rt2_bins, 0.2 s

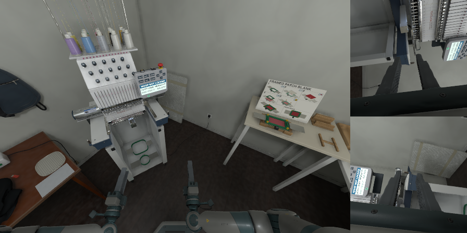R 464 -88 165, 100 0 0, 0 0 -100, 34. L 422 288 164, 100 0 0, 0 1 100, 35. Base. Head 0 43. Camera 137 -1 869, 73 0 -68, 0 -100 0

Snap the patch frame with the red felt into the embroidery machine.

0 128 128 128 128 128 128 187 128 128 128 128 128 128 186 144 88 118 128 128
